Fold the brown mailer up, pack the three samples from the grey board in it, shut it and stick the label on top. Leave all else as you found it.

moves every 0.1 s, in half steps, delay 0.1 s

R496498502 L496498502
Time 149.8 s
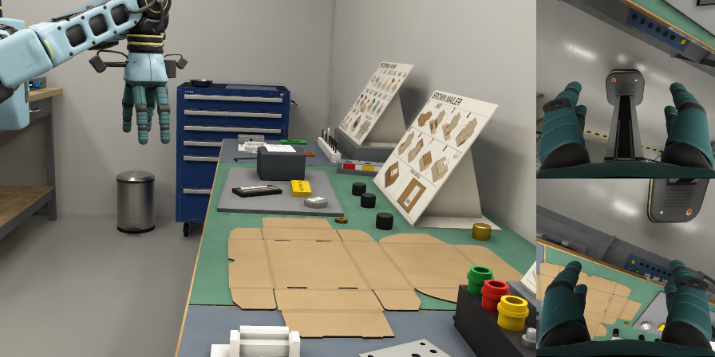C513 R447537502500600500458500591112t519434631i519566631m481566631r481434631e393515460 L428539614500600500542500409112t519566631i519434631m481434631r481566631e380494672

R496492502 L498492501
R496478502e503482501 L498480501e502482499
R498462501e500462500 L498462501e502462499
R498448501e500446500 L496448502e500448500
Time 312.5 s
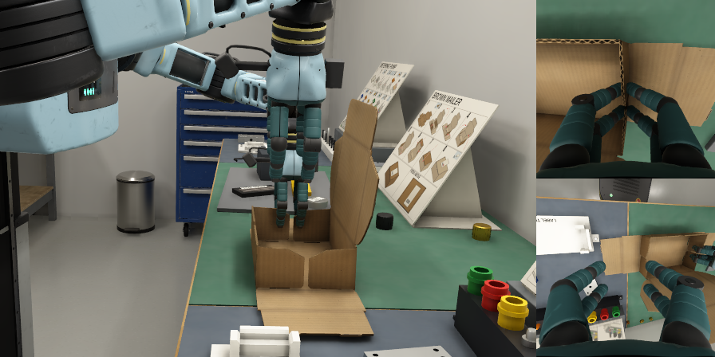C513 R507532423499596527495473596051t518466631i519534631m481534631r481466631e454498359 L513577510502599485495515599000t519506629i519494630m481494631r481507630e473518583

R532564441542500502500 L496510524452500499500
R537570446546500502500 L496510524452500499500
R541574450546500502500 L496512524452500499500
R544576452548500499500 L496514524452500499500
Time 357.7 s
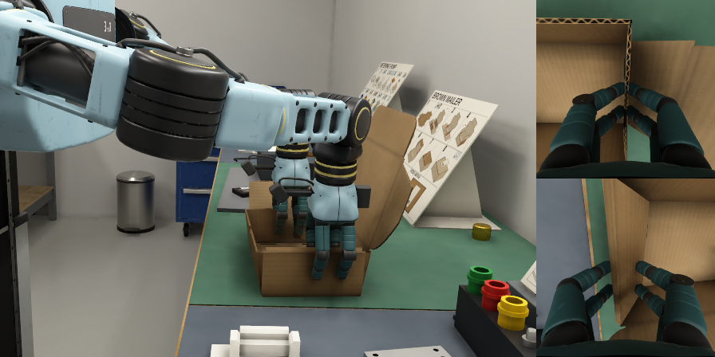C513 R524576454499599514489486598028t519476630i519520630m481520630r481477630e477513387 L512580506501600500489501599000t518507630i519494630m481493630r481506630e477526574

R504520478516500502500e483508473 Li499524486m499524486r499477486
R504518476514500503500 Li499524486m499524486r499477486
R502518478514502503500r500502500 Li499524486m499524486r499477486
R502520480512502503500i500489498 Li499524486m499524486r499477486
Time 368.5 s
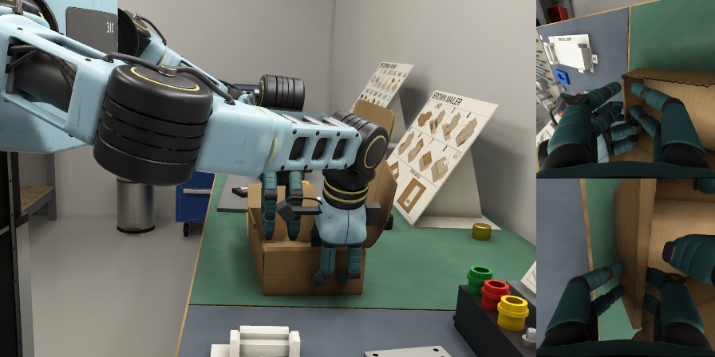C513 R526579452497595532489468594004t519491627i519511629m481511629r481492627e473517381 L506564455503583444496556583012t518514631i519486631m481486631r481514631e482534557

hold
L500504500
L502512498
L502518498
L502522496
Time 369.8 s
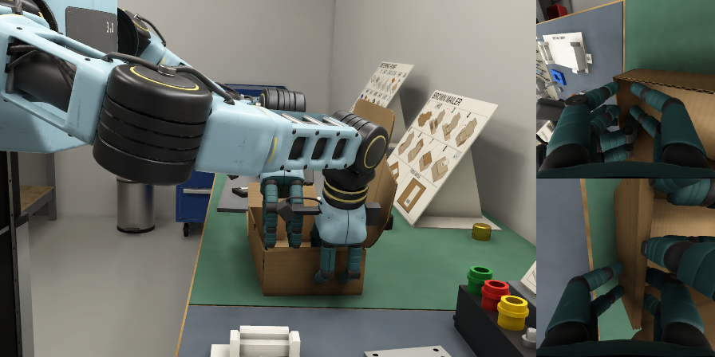C513 R526579452497595532489468594004t519491628i519511629m481511629r481491627e473517381 L507569455503583444496556582013t518514631i519484632m481485631r481514631e481536558

L498508500i500503499m500502499
R498502500t500517491i500467477m500466475r500529481 L498512502i500504499
Rt500518490i500465475m500464473r500530479 L496516504m500503500
R498504500t500518489i500465474m500464472r500531478 L496520504m500503500
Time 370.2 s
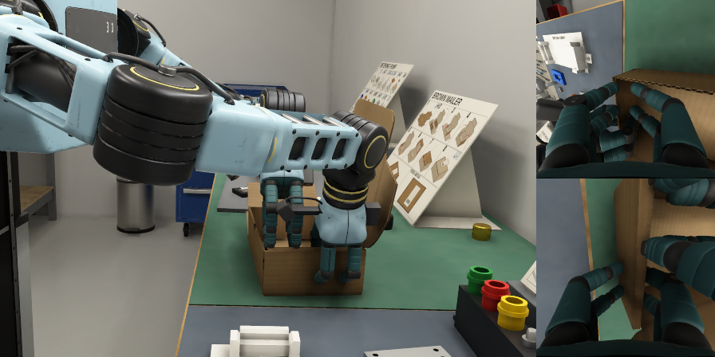C513 R526580452497595532489468594003t519491627i519511629m481511629r481492627e473517382 L507569455504582443496557582015t518514631i519483631m481484631r481514631e480536558

L497522506i500506499
R498504500 L496526504i500507499m500505499
L496528504i500509499m500506499
L496528502i500511498m500508499
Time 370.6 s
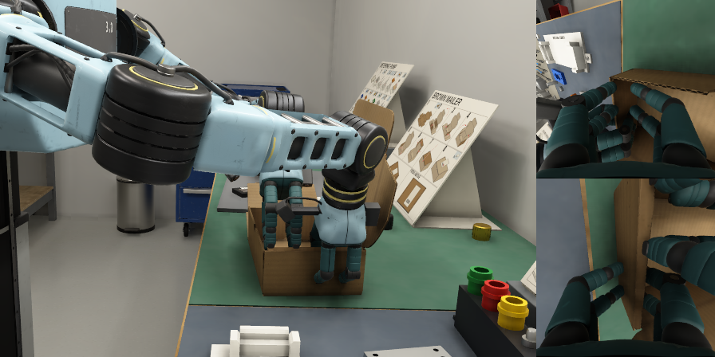C513 R526580452497595532489468594003t519492627i519511629m481511629r481492627e473517382 L507570456504581442496558581018t518514631i519480632m481481632r481514631e479536559

R498504500 Li500513497m500509498
Li500515497m500511498
Li500516496m500512497
L498526498i500518496m500513497
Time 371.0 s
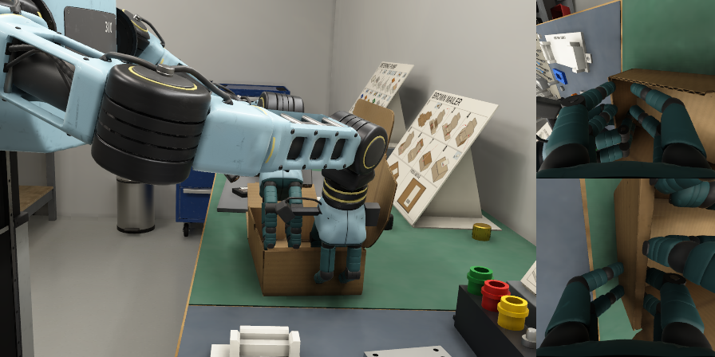C513 R526580452497595532489468594003t519492627i519511629m481511629r481492627e473517382 L507570457504581441496559581019t518514631i519479633m481481632r481514631e479537560

Rt500517491i500465473m500464471r500530479 Li500519495m500514496
Rt500509496i500480489m500479488r500517491 Li500520494m500515496
Rt500500499i500499500m500499500r500500501 L498528500i500521494m500516496
Rt500498500i500502500m500502500r500498500 L498532500i500521494m500516496
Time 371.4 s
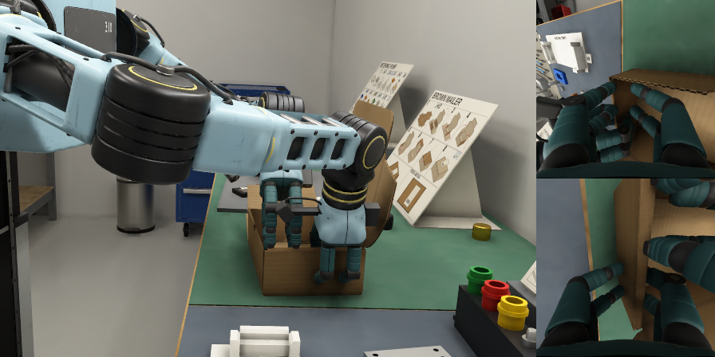C513 R526580452497595532489468594005t519491627i519512629m481512630r481492627e473517382 L507570457504581441496559581017t518514631i519481632m481483632r481514631e479537560

R498502500t500496500i500503499m500503499r500496500 Li500522493m500516495
Rt500487503i500511500m500511500r500487502 L498534500m500516495
R500498500t500478504i500518501m500519501r500478503 Li500522492m500516495
Rt500483503i500515501m500515501r500481503 Li500522492m500517495
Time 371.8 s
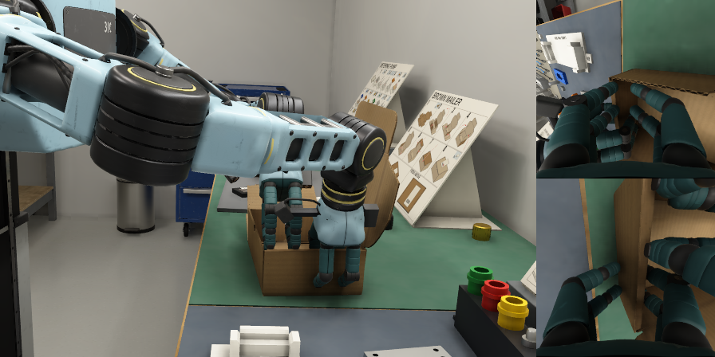C513 R525580452497595532489468594028t519478629i519522630m481522630r481480629e473517382 L507570457504580441497559580015t518514631i519483632m481484632r481514631e479537560

Ri500509501r500489502 Li500523492
Rt500498501 Li500523491
Li500524491m500517495
hold
L498532502510500503500i500525490m500518494
hold
Rt500499500 Lm500518494
Li500525489
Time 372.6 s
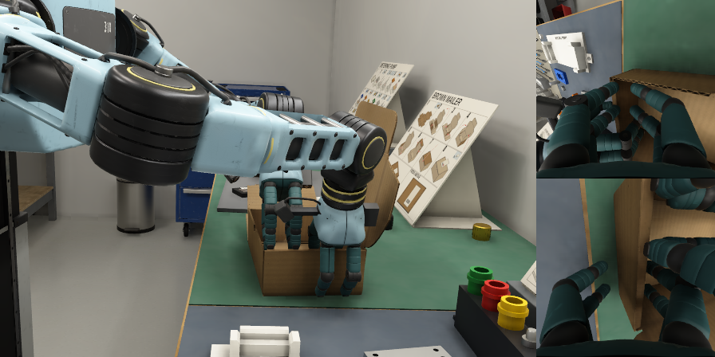C513 R525580452497595532489467594046t519469631i519531631m481531631r481469631e473517382 L507570456504580441496559580014t518514631i519484632m481485631r481514631e479537560

Li500526489m500518494
R502502498
Lm500519494
Li500526488
R502500498
Li500527488
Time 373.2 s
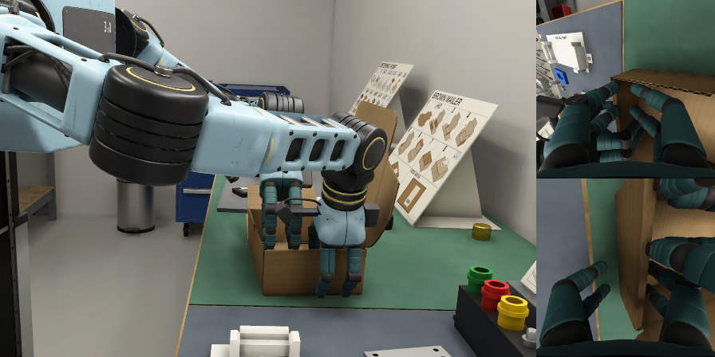C513 R525580452497595532489467594046t519469631i519531631m481531631r481469631e473517382 L507570456504580441496559580013t518514631i519485632m481486631r481514631e479537560

R502500500
Li500527487
hold
L498524502m500518493
L498512500i500527487
L498500496
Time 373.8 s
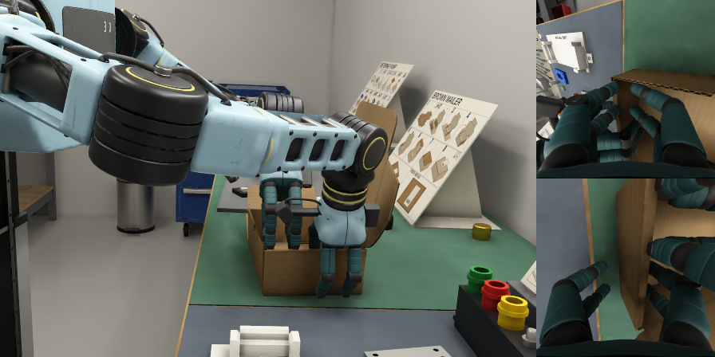C513 R525580451497595532489467594046t519469631i519531631m481531631r481469631e473517382 L507570456504581441496559580013t518514631i519485631m481486631r481514631e479537559

L496488498m500517494
L494472499i500503498m500516494
L492462499i500486507
L492464499i500483508m500494502
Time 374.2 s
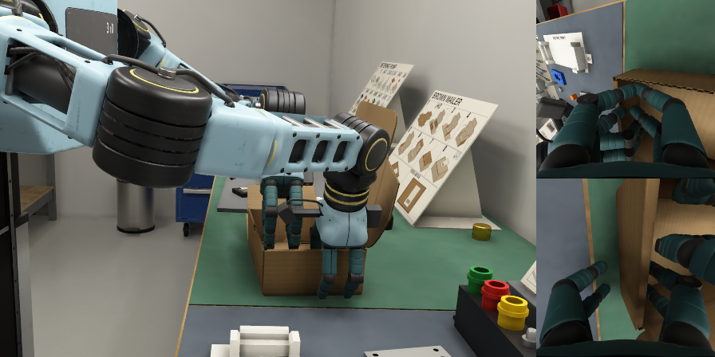C513 R526580452496595532489467594046t519469631i519531631m481531631r481469631e473517381 L507568455503583444496556583000t518516631i519503624m481500627r481514631e481535558

Li500486506m500487505
Li500491503m500486505
hold
Li500498500
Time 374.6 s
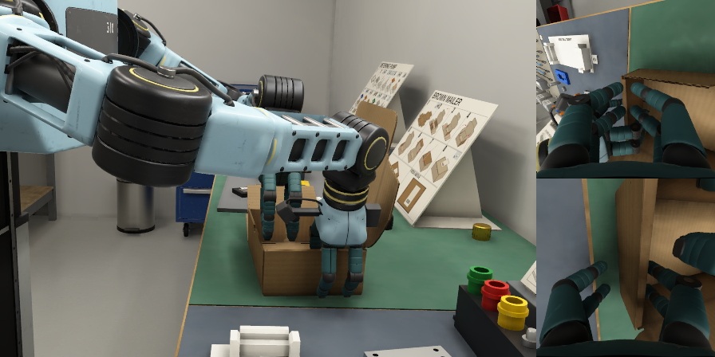C513 R526580451496595532489467594046t519469631i519531631m481531631r481469631e472517381 L506564455503583444496556583011t518514631i519488631m481489631r481514631e482535557

L498500500
L496486517m500499500
L494462545e496478539
L494450579e485468570
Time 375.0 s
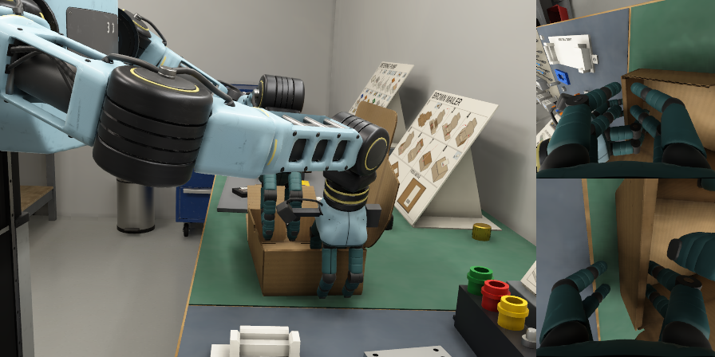C513 R526580451496594533489467594046t519469631i519531631m481531631r481469631e472517381 L506563456503583444496556583012t518514631i519486631m481487631r481514631e482534559

L494454607498498500500
L496466623
L497476631
L495480633
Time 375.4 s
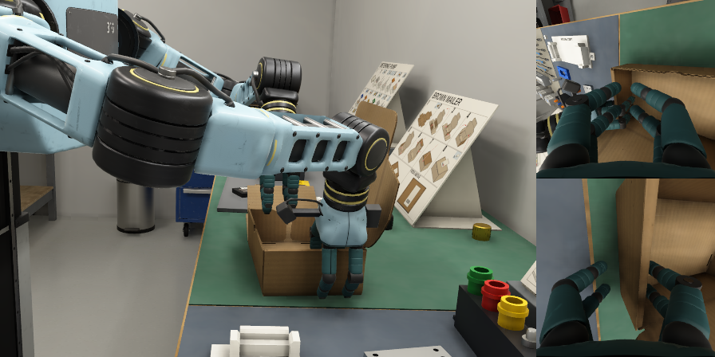C513 R526580452496594533489467594046t519469631i519531631m481531631r481469631e472517381 L506556472504582444495557582012t518514631i519486631m481486631r481514631e475528575

L497482635500500500500
L495486635
L497490635498498500500
R496500504492500499500 L495496633t500501500i500499500m500499500r500501500
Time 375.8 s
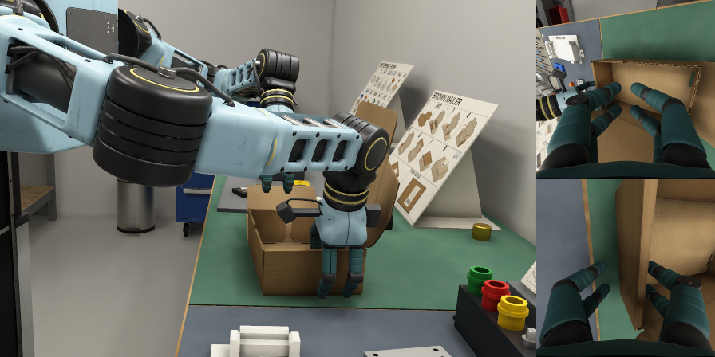C513 R526580452496594533489467594046t519469631i519531631m481531631r481469631e472517381 L506554491504582443495557582012t518514631i519486631m481486631r481514631e465522587

R493498511480500498500 L497500633498498500500
R490498517467500495500t500497500i500504500m500503500r500497500 L497508633i500499500m500499500
R486498519459500496500 L497514633500498500500i500499500m500499500
R486498521457500494500r500497500 L497522633500498500500
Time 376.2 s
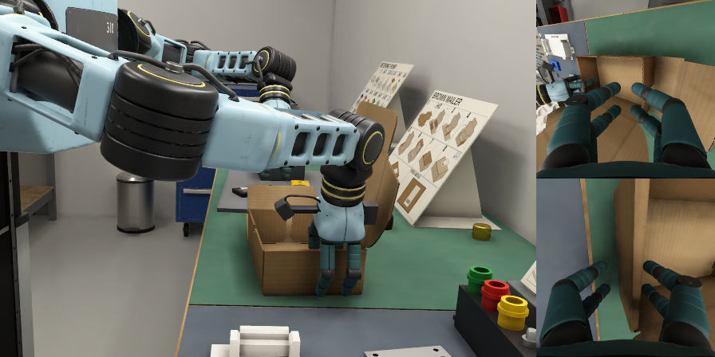C513 R525580453498597522488478597049t519467631i519532631m481532631r481468631e476515386 L505554515505581442494558581013t518515631i519486631m481486631r481515631e445505600

R486496521455500494500 L497526631498496500500
R488498519457500494500t500497500i500503500m500504500r500496500 L500536627
R488500519459500494500 L502546622498496498500
R489504515467500495500 L503560614498496498500
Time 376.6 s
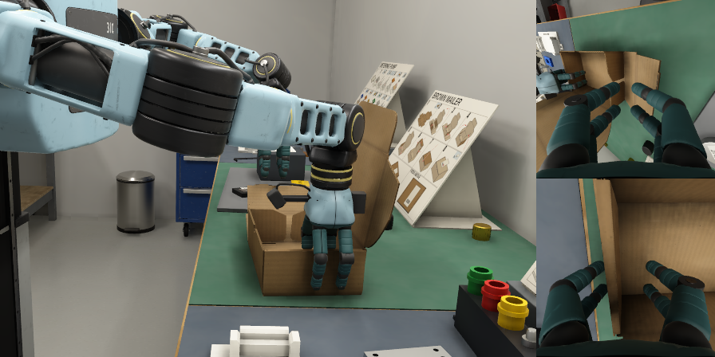C513 R523580456500600501488499599053t519465631i519535631m481534631r481466631e480512393 L505558533505581441492559580014t518515631i519485631m481485631r481515631e437494602

R491512509 L505570610498496498500
R492518503490500499500 L506572578498496500500
R494522499 L506564525
R496520498 L506558475
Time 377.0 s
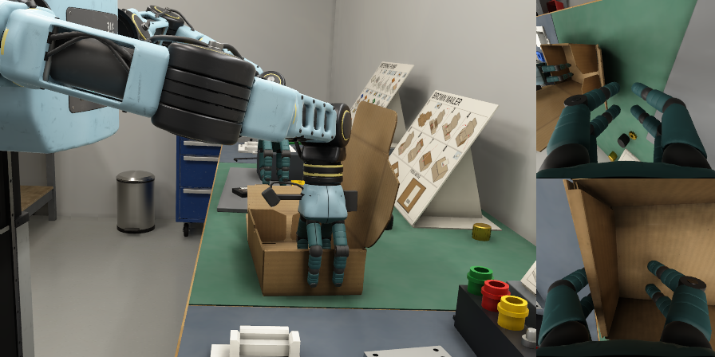C513 R522581458502599487488513598057t519463631i519536631m481537631r481463631e482512400 L506568551507579439491561579014t518515631i519485631m481485631r481515631e435492602

L505552447
L503542443t500501500i500498500m500498500r500501500
Ri500501501m500501501 L503522449
L504500459502500500500t500505500i500494500m500494500r500506500
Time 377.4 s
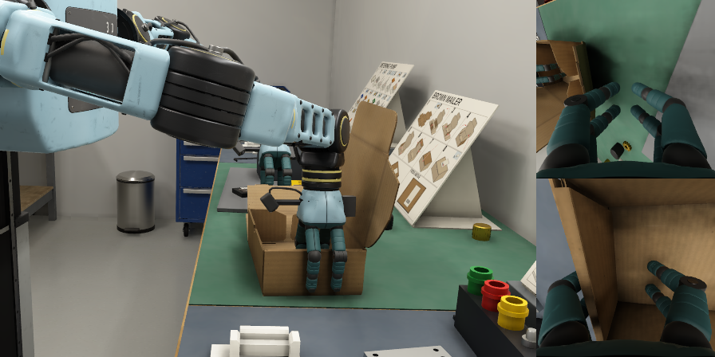C513 R522583458502599487488513598057t519463631i519536630m481536630r481463631e482512401 L507578545507579439490561579015t518516631i519484631m481484631r481516631e440500602

R498506496i500502501 L503482470t500505500i500495500m500495500r500505500
L501470474504500500500t500510500i500491500m500491500r500510500
L502464476
Ri500503501 L502462476504500500500t500510500i500490500m500490500r500510500
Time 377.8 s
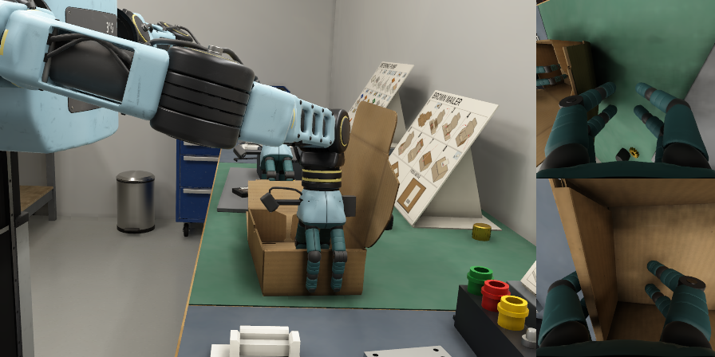C513 R522583458502599487488513598057t519463631i519536631m481536631r481463631e482512400 L508576541507580440490560579027t518522631i519479631m481479631r481521631e440500602

L501462474504500500500t500509500i500490500m500490500r500510500
L501464470
Rm500502501 L503462466504500500500
L504464459
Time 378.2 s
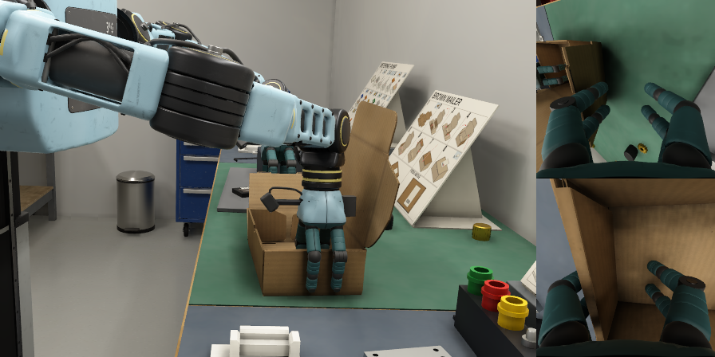C513 R522583458502599487488513598057t519463631i519536631m481537631r481463631e482512400 L508570537507581442490558581049t518533631i519468631m481468631r481532631e440500602

Ri500503501 L504464455
L505466449504500500500
L505468445506500501500
Ri500504500m500502500 L506472435510500501500
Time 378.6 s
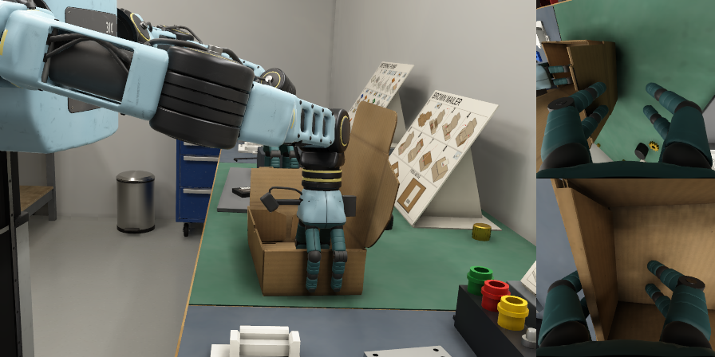C513 R522583458502599488488513598057t519463631i519536631m481537631r481463631e482512400 L509565530507582443490557582051t518534631i519467631m481467631r481534631e442502601

L506472421516500502500e562556474
L507478425516500502500
L505484447512500501500m500499500
Lm500498500
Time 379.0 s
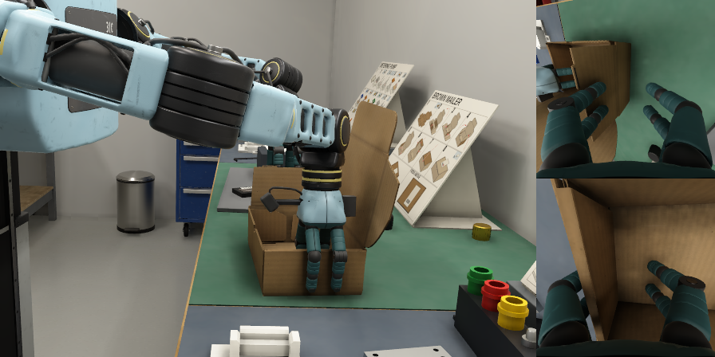C513 R522583458502599487488513598057t519463631i519537631m481537631r481463631e482512400 L510560519506587450490550586051t518534631i519467631m481467631r481534631e452511597

hold
hold
L500498498
L499500494502500500500
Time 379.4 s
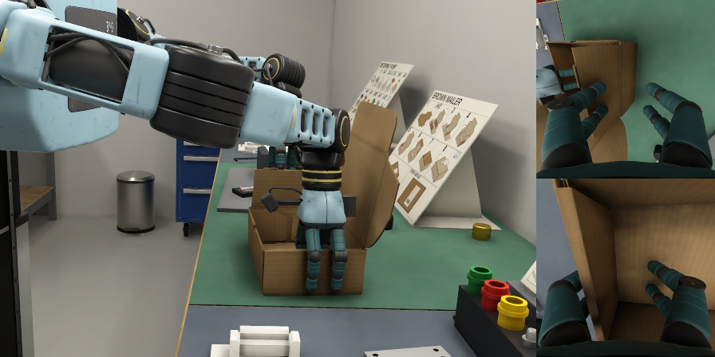C513 R522583458502599487488513598057t519463631i519537631m481537631r481463631e482512400 L511560517506587452489549587051t518534631i519466631m481467631r481534631e453512597

L502506476508500501500m500498499
Ri500504501 L504514453516500502500
L506526437522500504500
Ri500505501 L508536433528500503500m500498500
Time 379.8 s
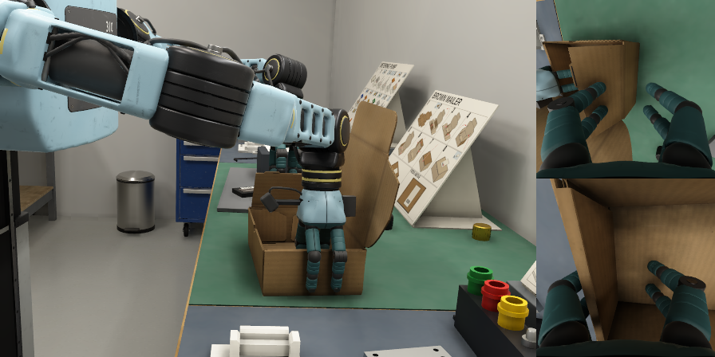C513 R522583458502599487488513598057t519463631i519536631m481537631r481463631e482512400 L511561513505590456489544589051t518534631i519467631m481466630r481534631e456514595

L506544439530500503500i500499500
L506548453530500501500i500500501m500499501r500499500
L509544469528500501500t500494499i500508499m500508499r500491498
L512538483524500502500t500488498i500517497m500519497r500481496
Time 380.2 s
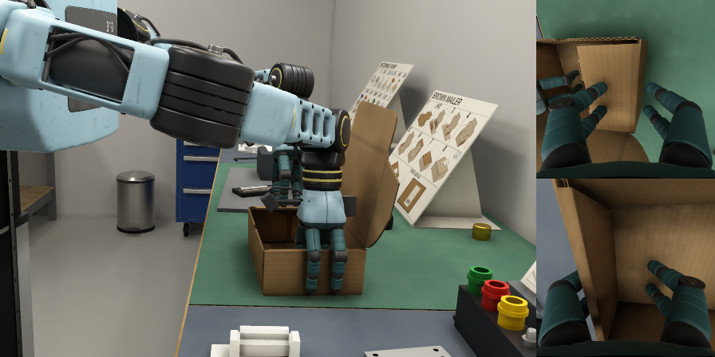C513 R522583458502599487488513598058t519463631i519537631m481537631r481463631e482512400 L513569504503596472489528595047t518533631i519469631m481466631r481532631e469524583

Ri500505500 L517534492524500502500t500481495i500527491m500529492r500472491
L520534500522498502500t500480494i500531488m500530489r500469488
L524540500522500502500t500504502i500491502m500490503r500505502
L524544498520500502500t500506505i500485506m500486506r500508505
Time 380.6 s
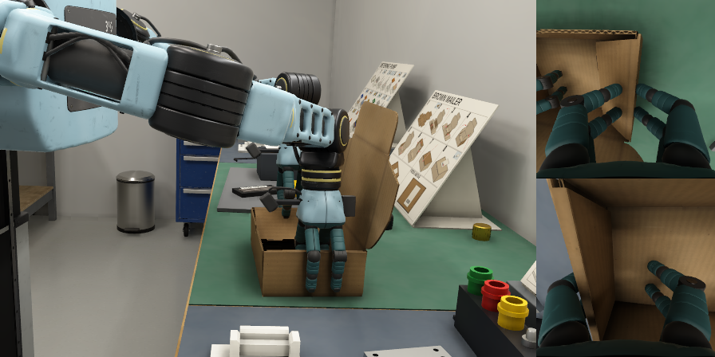C513 R521583458502599487488513598059t519462631i519537631m481536631r481461631e482512400 L515572505502598483488517598013t518518627i519489626m481488626r481517627e473525579

L524544500t500508505i500481507m500483507r500510506
Rr500503500 L515532507506500501500t500498501i500493503m500493503r500505502
Rr500502500 L505518514494500499500t500494498i500509498m500509498r500491498
Rr500501500 L500510516488500497500i500513497m500513497
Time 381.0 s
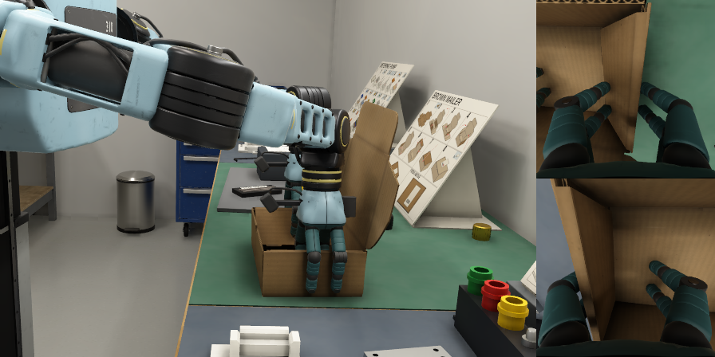C513 R522583457502599488488512598060t519463631i519538631m481538631r481462631e482512400 L518578504501599490488510599036t518524632i519472632m481472632r481526632e476527574

Ri500503501 L500506516482500498500t500495498i500513497m500514497r500489497
Rr500501500 L498502516480500498500t500496499i500511497m500511497r500493498
Ri500502501 L498500516480500498500t500495499i500510497m500511497r500493498
Rm500499500 L498498516480500498500t500495499i500510497m500511497r500493498
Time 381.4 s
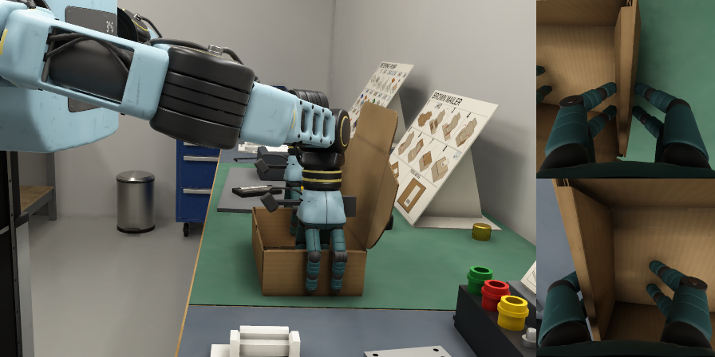C513 R522583458502599488488512598061t519463631i519539631m481539631r481463631e482512400 L518580507502598479488521597019t518517630i519482630m481481630r481516629e471527579

Ri500501501 L497498514482500498500i500511497m500512496r500493498
Ri500500501 L497500510484500498500t500496499i500513496m500514495r500492497
Ri500498501 L499500506488500497500t500496499i500515495m500516495r500491497
Ri500496500m500499500 L498502504490500497500t500495498i500516493m500517493r500490496
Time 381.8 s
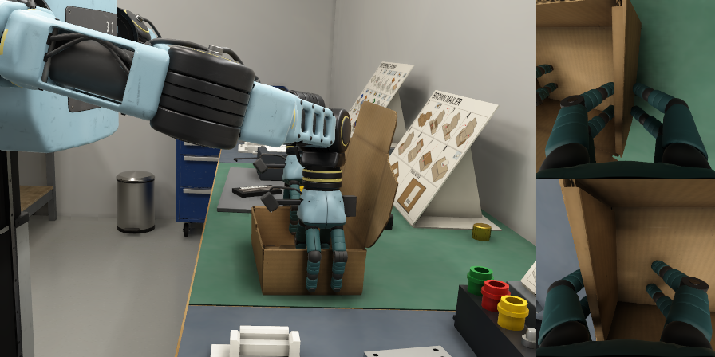C513 R522583458501599488488512599063t519463631i519542631m481538631r481463631e482512400 L518580508504596471488530595018t518516629i519482631m481481631r481514629e467526583

Ri500495500 Lt500494498i500518493m500518493r500489496
L498502502i500519492m500519492r500488495
Ri500494501 Lt500493498i500520491m500521491r500487495
Ri500493501 Lt500493497i500521490m500522490r500486494
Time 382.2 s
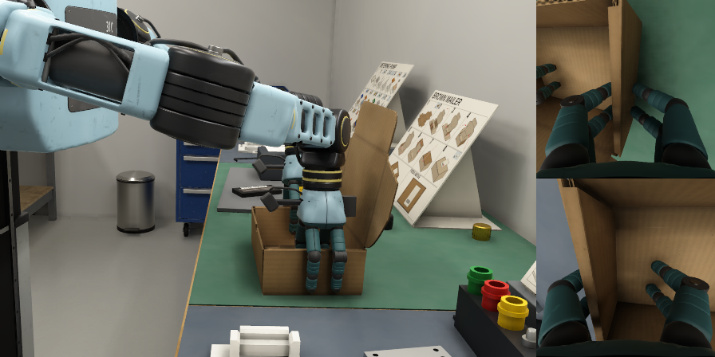C513 R522583458501599488488512599063t519463631i519541631m481537631r481463631e482512401 L518580508504595468489532594017t518515629i519482631m481481631r481514629e466526584

Ri500492501 Lt500492497i500523490m500523490r500485494
Lt500491497i500524489m500524489r500484493
Ri500491500 Li500525488m500525488r500483492
Ri500490500 Lt500490496i500526487m500527487r500482492
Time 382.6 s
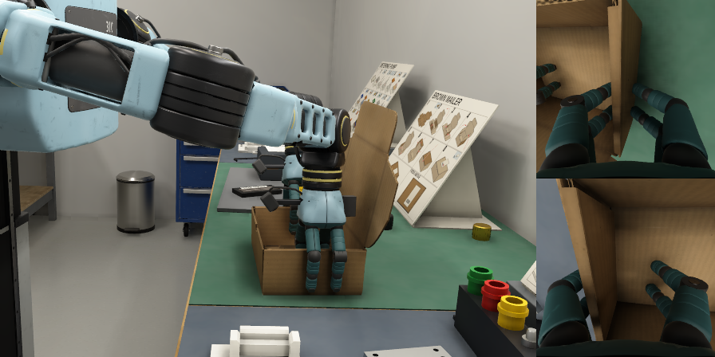C513 R522583458501599488488512599062t519463631i519541631m481537631r481463631e482512401 L518580508504595468489532594016t518515629i519482630m481481631r481514629e466526584

L500500502494500501500i500527486m500528486r500481491
Ri500490500 L500502504486500499500t500489496i500528486m500529486r500480491
Ri500491500 L501502506480502498500t500488495i500529485m500530485r500479490
L501502506476502496500t500487495i500530484m500530484r500478489
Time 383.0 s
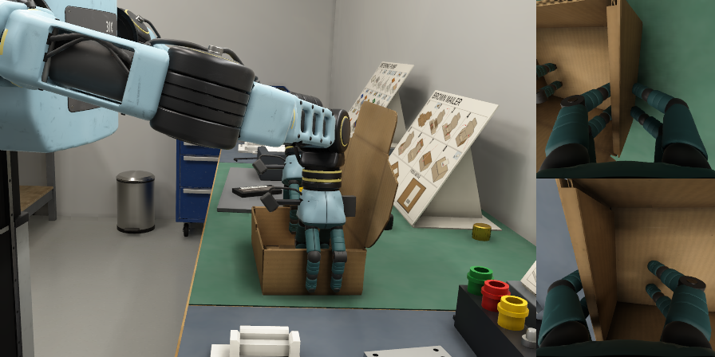C513 R522583458502599488488512599055t519463631i519534631m481538631r481463631e482512401 L518580508504593464489537592014t518514628i519484630m481483631r481513628e465526585

L503502506474504497500t500487494m500530483r500477488
Ri500498500 L502502504472504497500
Ri500500501 L502500504472504497500t500488495m500523487r500477488
Ri500502501m500499501 L502500504472502497500i500524485m500524485r500477487
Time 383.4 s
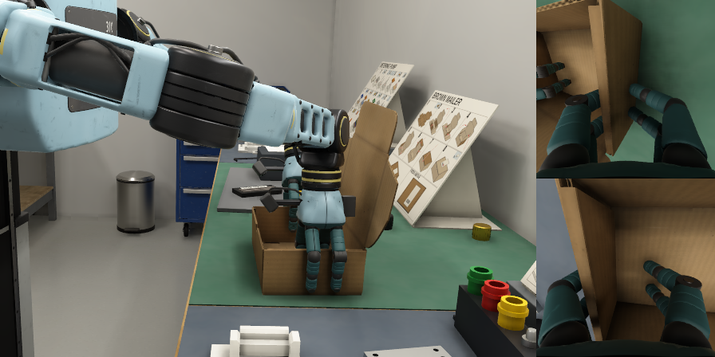C513 R522583458502599488488513598052t519463631i519531631m481537631r481463631e482512400 L518580509505587451491549587006t518511627i519489628m481489629r481510627e461525588

Ri500503500 L502500502482502498500t500487495i500526484m500526484r500476487
Ri500504500 L502498500500502500500t500487494i500528482m500528482r500475486
Ri500504500 L500498496518502500500i500529481m500529481
Ri500505500 L500498496528502501500t500486493i500530479m500530479r500474484
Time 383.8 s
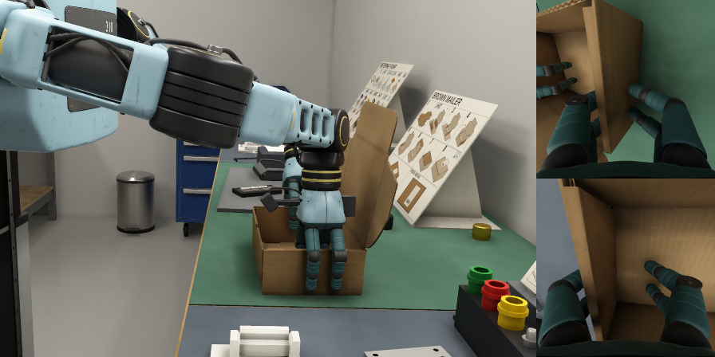C513 R522583458502599488488513598054t519463631i519533631m481538631r481463631e482512400 L519580509505586449492551586005t518510627i519489629m481488629r481510627e460525588

Ri500505500 L499498494532500503500
Ri500505500 L499498494534500503500t500485493i500531478m500531479r500473483
Ri500505500 L500498496528500503500t500484492i500531477m500531478r500472482
Ri500505500m500498501 Li500532477r500471481
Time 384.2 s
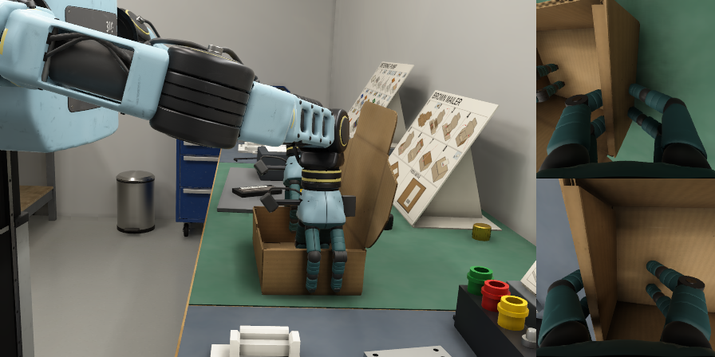C513 R522583458502599488488513598057t519463631i519536631m481538631r481463631e482512400 L519580509503594466491534594004t518511627i519490628m481490628r481510627e466526584

L500498498508500501500t500483491m500531477r500470480
hold
R498506498496500500500
Rm500497501
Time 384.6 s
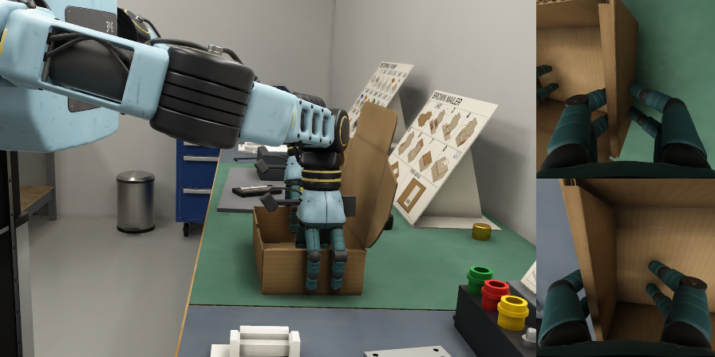C513 R522583458502599488488513598059t519463631i519538631m481538631r481463631e482512400 L519580508503595469491531595004t518511627i519491628m481490628r481510627e467526583

Rm500497500
Ri500502501
R500500496500500500500 L498500500494502499500i500530478m500530479
R502492496t500504500i500497501m500495500r500503500 L498502500488502497500
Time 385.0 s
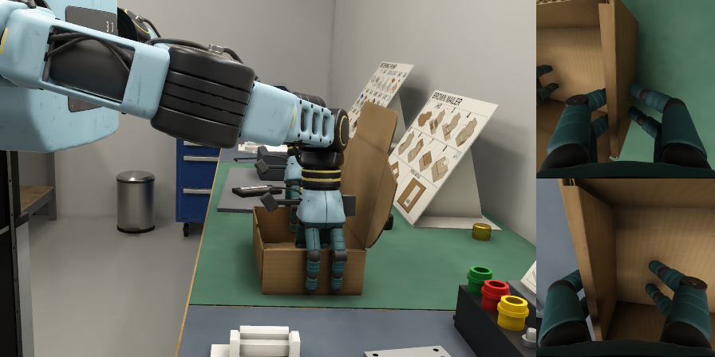C513 R522583458502599487488513598059t519463631i519538631m481537631r481463631e482512401 L519580508503595469491531595004t518511627i519491628m481490628r481510627e467526583

R503472490t500507499i500490499m500490499r500510499 L498502500484502498500i500529479m500529480r500471481
R502450484t500514498i500476496m500479496r500522496 L496504498482502498500
R500420482t500523494i500464489m500467489r500535489 L496502498486502499500
R498398480502500500500t500522493i500467487m500468487r500534487
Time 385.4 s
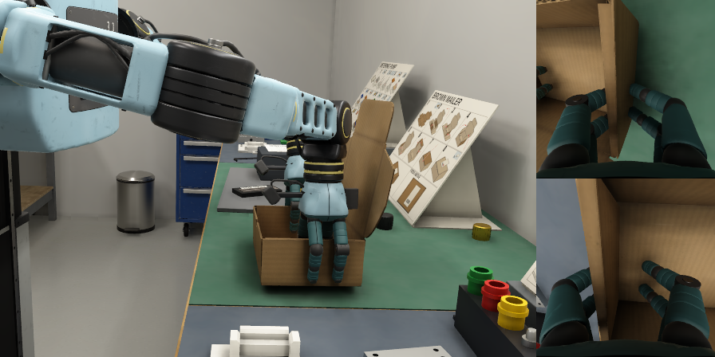C513 R523577456502599487488513598024t519478629i519518628m481517628r481478629e482509398 L519580509504592461492539592004t518511627i519491627m481490628r481510627e464526586

R490388477510498501500t500517493i500475488m500476488r500530486
R482390478518498502500t500511495i500484491m500486492r500527485 L497502492i500527482m500527482
R470420505529498505500i500483490m500485491r500525486
R462452542539498506500t500505499i500477486m500480488r500522488
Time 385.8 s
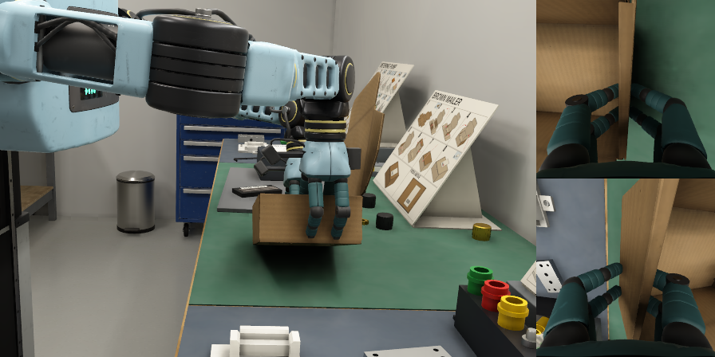C513 R521562454502600493488507599005t519491624i519512627m481510626r481489626e481504393 L519580507503591459493541591003t518511628i519492627m481491627r481510628e464526586

R454478581545498508500t500501500i500474483m500477485
R448492610549496507500i500473482 Li500524485m500527483
R446504630551494509500t500506498i500479487m500482489r500526487 Lt500480489i500524484m500527482r500469479
R448512646555494509500t500511496m500486491r500532485e505546528 Lt500477488i500520486m500525483r500468478
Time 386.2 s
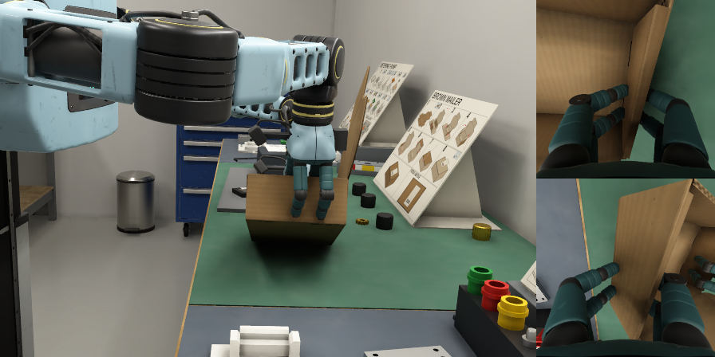C513 R514557465500599516489485598011t518479627i519506625m481501623r481472629e479506389 L518580511503592462493539592003t518519629i519501623m481496625r481515629e463525587

R502500502500500500500t500519493i500485490m500491493r500540482e500500500 L502502502500500500500
R511504487492500499500t500524492i500491494m500498498r500546483 L502502498t501470487i500513490m500520485r500463476
Rt500523494i500495497m500502501r500545486 Li500510492m500519486
Ri500491495m500497498
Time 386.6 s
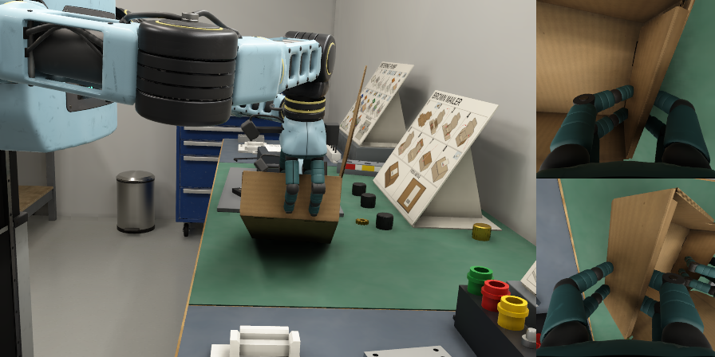C513 R514556467500599514491486599011t518481627i519508626m481503623r481474629e480506390 L519580513503593463493537592002t518520629i519502622m481496625r481515629e463525587

Ri500486492m500491495r500534486 Lt501473488i500517488m500523483r500466478
Ri500482489m500487492
R498512498t500508497i500488493m500491494r500528489 L497500492498498500500t500479492i500510494m500517490r500472485
R503526486t500504499i500493496m500496498r500522493 L497502492t500482494i500506497m500512493r500477489
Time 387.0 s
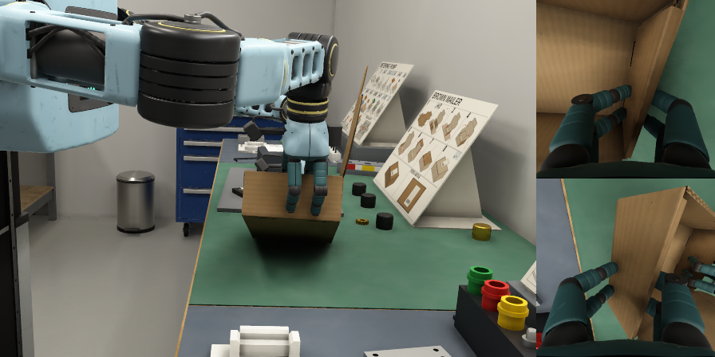C513 R514556466500599515491485598010t518483627i519509626m481504624r481476629e479506390 L519580513503593463493537593002t518519629i519501622m481496625r481515629e463525587

R507542471502498502500t500501500i500497498m500500499r500518495 L497502490t500485496i500503499m500508496r500481492
R511550465500498502500t500499501m500503501r500515497 L497502490500500500500t500488497i500501500m500507497r500485494
R512554463498500502500t500498501i500499499m500504501r500511497 L497502488t500490497i500501500m500506497r500488495
R515556466t500497501i500501500m500504501r500508498 L497504486t501492498i500503499m500506498r500489496
